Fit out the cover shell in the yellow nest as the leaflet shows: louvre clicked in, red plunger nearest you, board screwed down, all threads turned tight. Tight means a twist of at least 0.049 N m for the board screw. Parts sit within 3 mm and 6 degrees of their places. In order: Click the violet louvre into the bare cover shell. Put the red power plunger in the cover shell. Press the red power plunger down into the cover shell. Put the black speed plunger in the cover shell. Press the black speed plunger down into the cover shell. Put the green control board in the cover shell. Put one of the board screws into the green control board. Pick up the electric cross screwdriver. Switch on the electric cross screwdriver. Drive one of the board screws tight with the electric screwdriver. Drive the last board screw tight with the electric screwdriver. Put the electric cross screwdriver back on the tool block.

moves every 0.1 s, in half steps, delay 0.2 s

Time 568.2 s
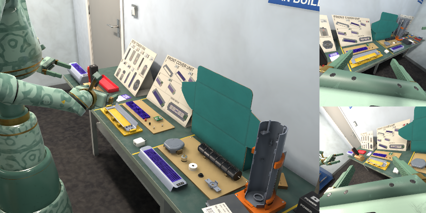C527 R446620519518525595595520477110e385570430 L383636617596525488487505401110e289582579

hold
B500497496
B501489484
B502479470
B502470457
B502463447
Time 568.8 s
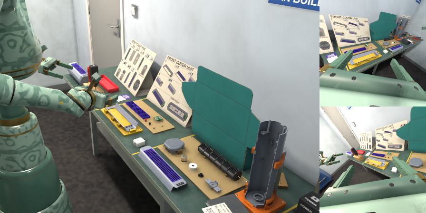C527 R448620511523526594594520472110e383570425 L389636612595525484482505402110e294582579

B502459442
B501459442
B501463446
B502468454
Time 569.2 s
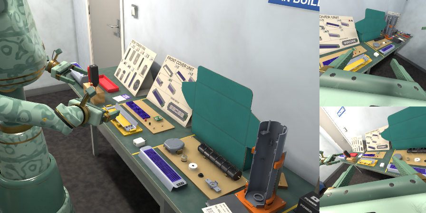C527 R453620480538525589588520457110e374570407 L412636590591526468466505406110e312582573

B502476466
B501487481
hold
hold
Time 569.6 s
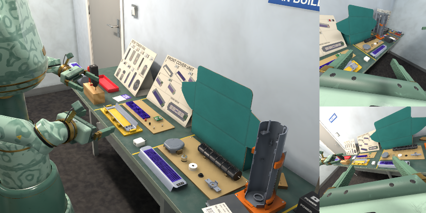C527 R453621460547525585583520448110e367570397 L424636574588526459456505410110e322582568

hold
hold
hold
hold
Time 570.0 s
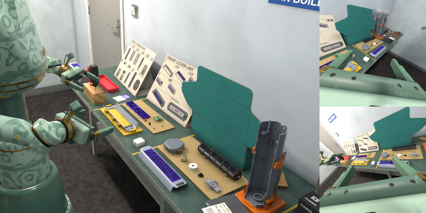C527 R453620461547525585583520448110e367570397 L424636575588525459456505410110e322582568

hold
hold
hold
hold
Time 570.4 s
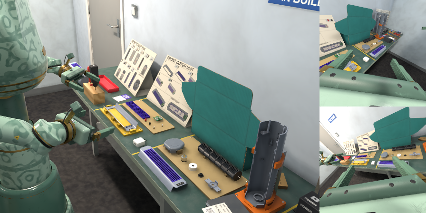C527 R453620461547525585583520448110e367570397 L424636575588525459456505410110e322582568

L502498499502500499500
L511492496507506496500
L528482488514514489500
L545468478526524480500e526508524
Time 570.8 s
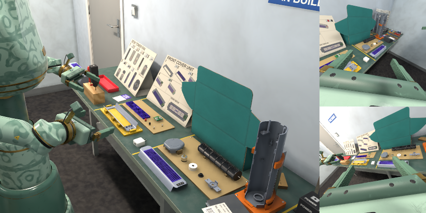C527 R453620461547525585583520448110e367570397 L425635574587525458455507411110e323582569

L561454469537532472500e536510537
L570442461548540463500e548512546
L576432455556548453500e561510552
L575424449565554445500e570506561
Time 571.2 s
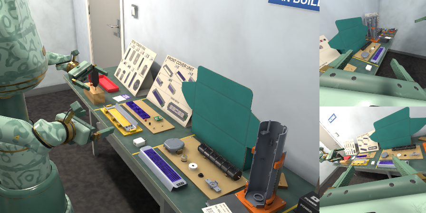C527 R453620461547525585583520448110e367570397 L437626567581520444442540429110e331585575

L570420445575560435500e579500567
L561420446582566426500e585492573
L552422451587570419500e591480579
L539430461593574413500e591468583
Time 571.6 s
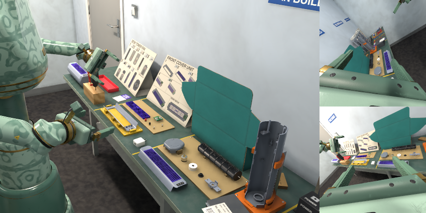C527 R453620461547525585583520448110e367570397 L452610555561521423457590490110e348585589

L527440475595578409500e589454584
L518450494594580408500e584440583
L514460515595584409500e578428582
L511468538597588413500e570418579
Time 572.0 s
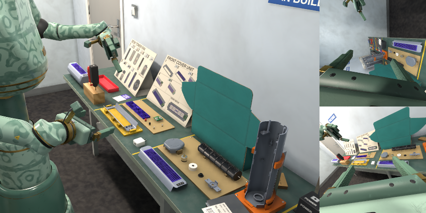C527 R453620461547525585583520448110e367570397 L458596550533549419547566559110e367576606

L508472560595588421500e557410573
L505472580594588431500e542404568
L505472595591586442500e531402561
L503468607587582451500e517404553
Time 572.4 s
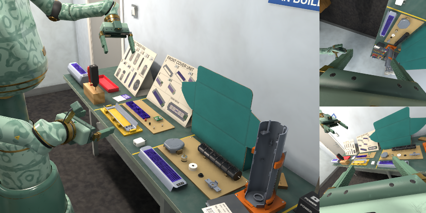C527 R453620461547525585583520448110e367570397 L460591561526577442594493534110e380557621

L501462613582576461500e504408546
L497458613579570472500e495416538
L493456611572564481500e486426531
L491454603566556489500e483432526
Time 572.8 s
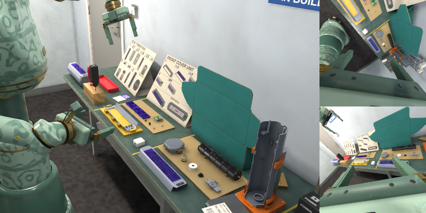C527 R453620461547525585583520448110e367570397 L461583585531593480585464463110e381537632

L487456591557546494500e483442519
L487460580549538497500e479454515
L487466565539532500500e483462510
L488472551532524502500e482474508
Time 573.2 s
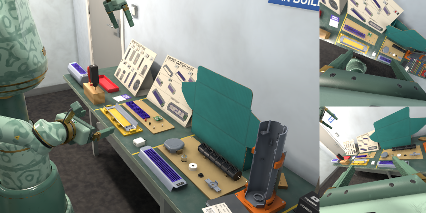C527 R453620461547525585583520448110e367570397 L459574606536593509561484423110e377524637

L489478537523516503500e489484504
L493488523514510504500e495486503
L499494510505504501500e497496502
hold
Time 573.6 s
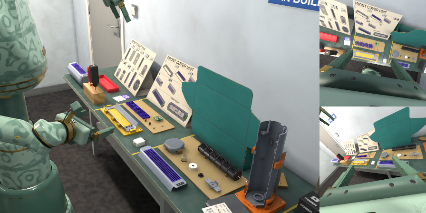C527 R453620461547525585583520448110e367570397 L457569614537591520549500413110e374519638

hold
hold
hold
R500502500 L499502498
R500508500e500508500 L499510498e500512500
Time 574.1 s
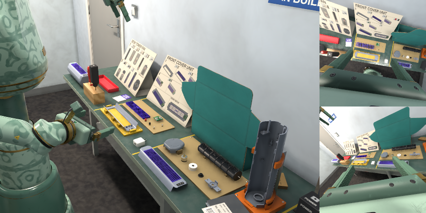C527 R453620461547525585583520448110e367570397 L457569615537591521549500413110e374520638

R500518500e501518497 L500520500e500526500
R500528500e501528497 L500528500e500536500
R500536500e501536497 L500534500e500542500
R500544500e500542500 L500544500e500548500
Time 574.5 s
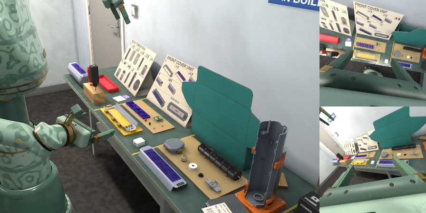C527 R453624461547525585583520448110e368574397 L457573615537591521549500413110e374525638

R499550498e502546503 L500550500e500552500
R497550499e502544503 L500550500e500550500
R498546501e501542502 L500546500e500546500
R500540500e502540499 L500540500e500544500
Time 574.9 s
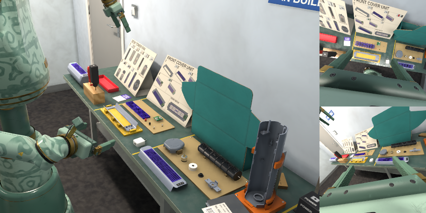C527 R453635461547525585583520448110e368584397 L457584615536591521549500413110e374535638

R502540499e502540499 L498540501e500544500
R500542500e500540500 L498542501e500544500
R500542500e501542502 L500542500e501544502
R500540500e500540500 L500540500e503544501
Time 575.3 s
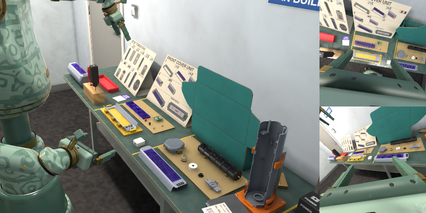C527 R453644461547525585583520448110e368593397 L457593615537591521549500413110e374545638

R500540500e500540500 L500542500e501544502
R499540498e502540499 L499540498e501544502
R499542498e502540499 L499542498e501546502
R500540500e502540499 L500540500e501544502
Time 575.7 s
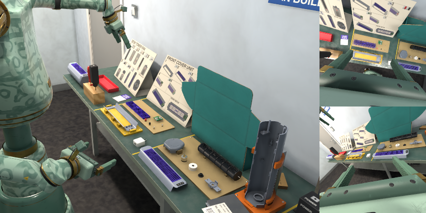C527 R453653461547525585583520448110e368601397 L457602615537591521549500413110e374555638

R500542500e500540500 L500540500e501544502
R500544500e501540502 L500542500e501544502
R498540501e500538500 L500542500e501542502
R498538501e500538500 L500540500e501542502
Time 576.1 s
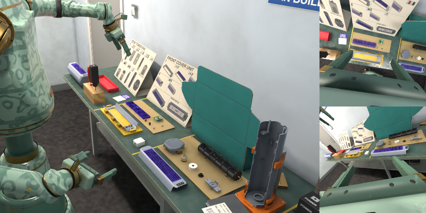C527 R453664461547525585583520448110e369610397 L457613615537591521549500413110e374565639

R500540500e500538500 L498540501e501544502
R500540500e501538502 L498540501e501544502
R500540500e501538502 L500540500e504542502
R500540500e501538502 L500540500e504542502
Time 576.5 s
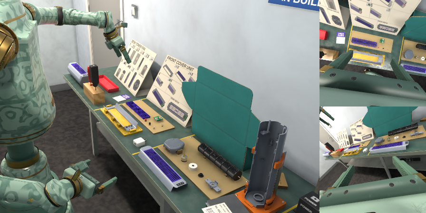C527 R453673461547525585583520448110e369619397 L457622615537591521549500413110e374574639

R500538500e500536500 L500538500e504542502
R500538500e500536500 L500540500e502542503
R499540498e501538502 L499540498e502542503
R500536500e500536500 L499534498e502542503
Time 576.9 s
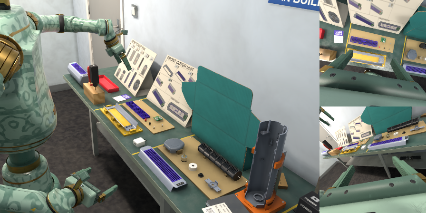C527 R453680461547525585583520448110e369627397 L457629615537591521549500413110e375583640

R500528500e500532496 L498526501e502540503
R500518500e498522497 L500516500e502528503
L500508500e501514502
hold
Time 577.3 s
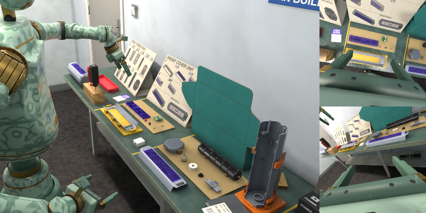C527 R453686461547525585583520448110e369633397 L457635615537591521549500413110e375591641

hold
L500500500
R500502500
L500500500500500500460
L502510503500500500460
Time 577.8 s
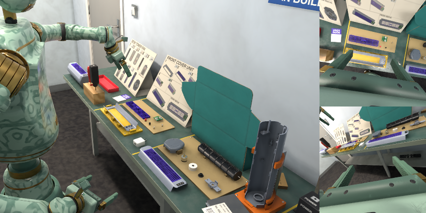C527 R453687461547525585583520448110e369634397 L457635615537591521549500413110e375591641

L505526513500500500460
L511548523500498500472
L516566535
L521580543
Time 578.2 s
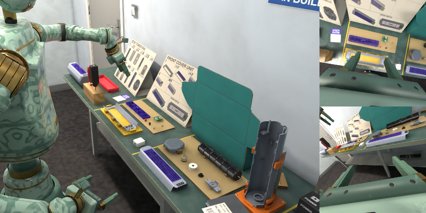C527 R453687461547525585583520448110e369634397 L458639617537591521550500413043e375593640

L523590547500498500500
L524596549
L524596549502498499500
L524596549502498499500
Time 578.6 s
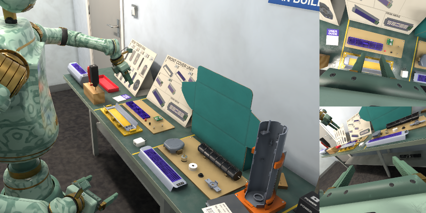C527 R453687461547525585583520448110e369634397 L463657626535591521551500414042e377600638

L524594549500498500500
L522590545
L518582538502498499500
L510566524
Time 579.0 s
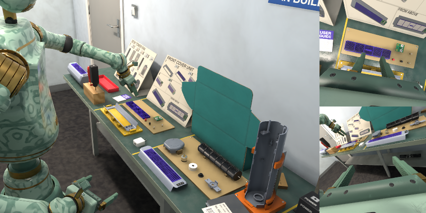C527 R453687461547525585583520448110e369634397 L469678636535591521552500415042e382609634

L504546511
L502526503
hold
L499502498
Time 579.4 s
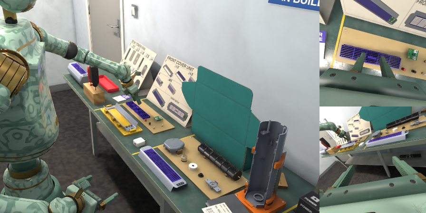C527 R453687461547525585583520448110e369634397 L471691641535591522553500415042e385614631

hold
hold
L500500500
L499510498
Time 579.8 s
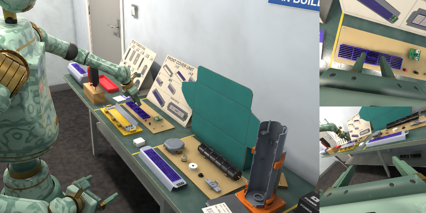C527 R453687461547525585583520448110e369634397 L471692641535591522553500415042e385614631

L499520498500502500500
L499522498
L499520498500502500500
L499518498
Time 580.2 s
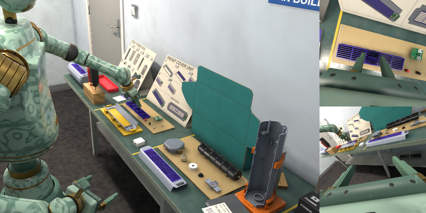C527 R453687461547525585583520448110e369634397 L471695640535591522552500415042e386616629

L499516498
hold
hold
hold
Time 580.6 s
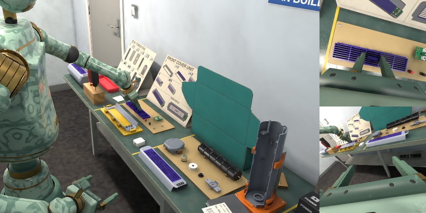C527 R453687461547525585583520448110e369634397 L471698640535591522552500415042e387617628

L500500500500500500460
L500500500500500500460
L500500500500500500467
hold
hold
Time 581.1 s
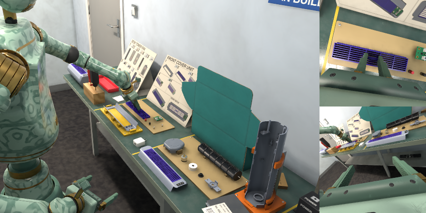C527 R453687461547525585583520448110e369634397 L471698640535591522552500415029e387617628

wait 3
L500484500
L498466497
L488452488
L478450474
L458466455
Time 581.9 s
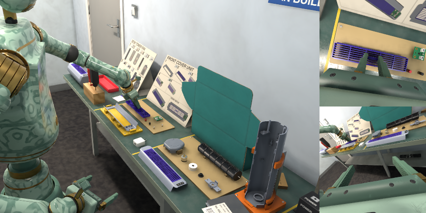C527 R453687461547525585583520448110e369634397 L471694640535591522552501415029e384614631

L442486437
L434498427
L434502427498502501500
L442506437
